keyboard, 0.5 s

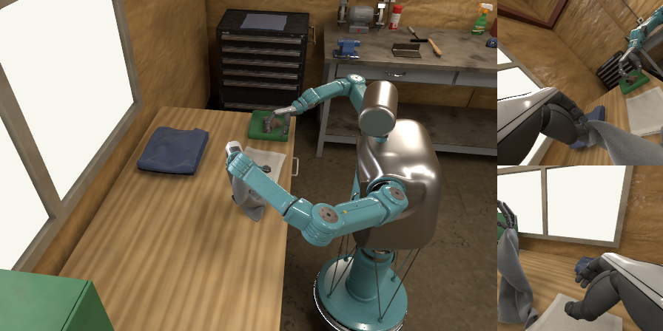R 122 946 1364, -30 73 -61, -95 -25 18, 39, tips 15 20 124, 21 74 125, 4 74 125. L -49 844 1040, -13 88 45, 24 47 -85, 0, tips 15 -42 122, 20 -59 126, 3 -54 124. Base. Camera 1979, 0 64 77, 100 -1 0

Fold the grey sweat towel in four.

R> x1 L> d30 r47 w41 i5 j1
